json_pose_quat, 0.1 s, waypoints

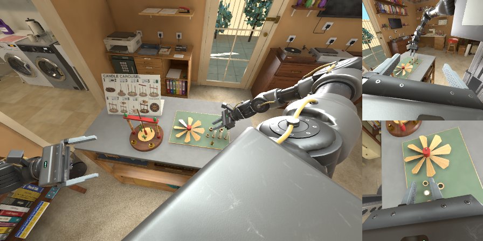R 357 -515 129, 48 43 -77, 67 -74 0, 32. L 426 54 369, -37 -93 -7, -88 37 -29, 110. Base. Head -39 50. Camera 109 -49 757, 50 -41 -76, -64 -77 0
{"right": {"position": [0.357, -0.515, 0.129], "rotation": [0.123, -0.878, -0.336, -0.318], "gripper": 0.032}, "left": {"position": [0.426, 0.054, 0.369], "rotation": [0.502, 0.319, -0.658, 0.462], "gripper": 0.110}, "base": [0.000, 0.000, 0.000], "head": [-0.689, 0.870]}

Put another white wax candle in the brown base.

{"right": {"position": [0.346, -0.525, 0.117], "rotation": [0.120, -0.880, -0.330, -0.319]}, "left": {"position": [0.427, 0.054, 0.369]}, "head": [-0.686, 0.870]}
